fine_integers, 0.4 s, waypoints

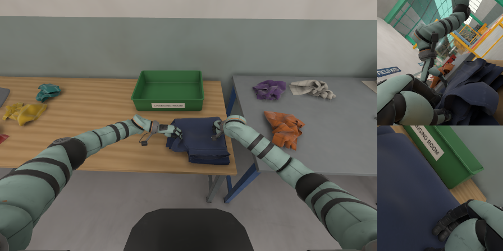R 523 -141 53, 0 0 -100, 98 22 0, 19, tips 13 23 104, 18 54 105, 4 55 105. L 497 48 59, 1 -56 -83, -1 83 -56, 0, tips 15 -39 104, 19 -49 107, 4 -43 105. Base. Head 0 48. Camera 98 0 649, 63 0 -78, 0 -100 0
52299,-14133,5264,19642,24499,59,1916,1284,2271,10426,1763,5406,10458,374,5487,10458,49694,4845,5861,-121,30000,-9192,0,1483,-3913,10400,1856,-4945,10712,382,-4261,10468,0,0,0,-7,8390

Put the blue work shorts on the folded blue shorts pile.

52373,-14163,5205,19646,24502,58,2033,1318,2196,10459,1764,5447,10472,365,5589,10467,49726,4717,5396,-176,30097,-9050,0,1660,-6419,8987,1586,-2546,9611,431,-3391,9985,-6,-50,0,-19,8389
